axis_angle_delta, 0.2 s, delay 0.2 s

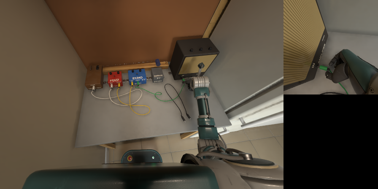R 588 -336 38, 58 40 -71, 9 -90 -43, 11, tips 15 29 124, 15 65 125, 7 43 74, -10 41 65, -21 39 59. Base. Head -1 59. Camera 120 -5 669, 51 -1 -86, -2 -100 0

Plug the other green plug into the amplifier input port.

position: -0.3 0.2 -0.2; gripper: 0.3; thumb: 0.0 0.5 0.0; index: 0.0 -0.5 0.0; middle: 0.0 0.0 -0.1; ring: 0.0 0.0 -0.1; little: 0.0 0.0 0.0
base: 0.0 0.0 0.0
